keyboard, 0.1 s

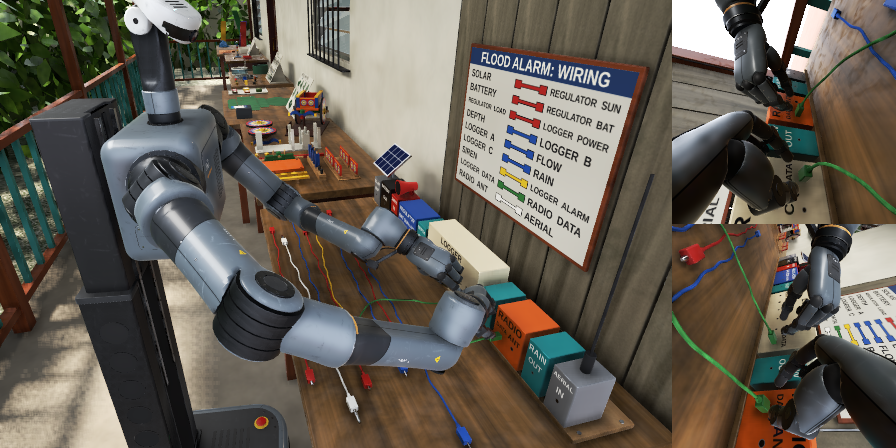R 306 592 699, 64 75 17, -1 -21 98, 12, tips 16 26 123, 25 65 125, 6 43 68, -13 42 60. L 269 590 835, 65 75 15, -48 25 84, 12, tips 15 -27 123, 25 -66 124, 6 -45 67, -13 -42 60. Base. Camera 1499, 0 45 89, 100 1 0

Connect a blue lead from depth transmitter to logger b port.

R> a13 f1 s2 e3 middle 0 0 2 ring 0 -1 2 L> a13 r1 w18 q3 middle 0 0 3 ring 0 0 2 B 0 0 -0.1
